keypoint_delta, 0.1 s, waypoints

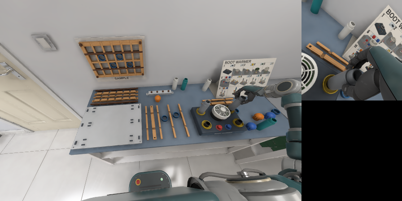R 556 491 394, 2 100 0, -9 0 100, 31, tips 16 23 124, 24 67 125, 7 69 125, -10 42 56, -22 42 51. Base. Camera 667, 0 78 62, 100 0 0

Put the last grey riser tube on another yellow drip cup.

R502512502495500511498500482t504536487i498484495m499482493r500500500l501500500 B500500499
